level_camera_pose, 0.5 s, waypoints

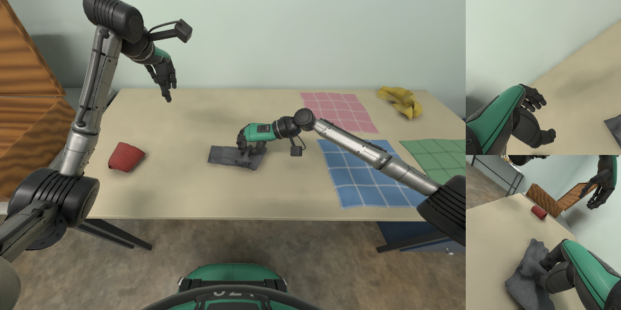R 42 472 375, -30 95 4, -94 -30 15, 5, tips 14 32 125, 21 52 126, 3 53 127, -13 49 122, -28 80 110. L -181 279 449, -1 100 0, 6 0 -100, 51, tips 15 -14 124, 21 -79 125, 4 -80 125, -12 -80 121, -27 -82 109. Base. Head 0 45. Camera 1284, 0 79 61, 100 0 0
R511618344470595504406470515005t500500500i500500500m500500500r500500500l500500500 L455570362499600500506500400051t500500500i500500500m500500500r500500500l500500500 B500500500 E500500

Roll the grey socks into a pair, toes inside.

R513616343489599502402488517000t507549472i497472485m502483491r501499500 Lm500499500
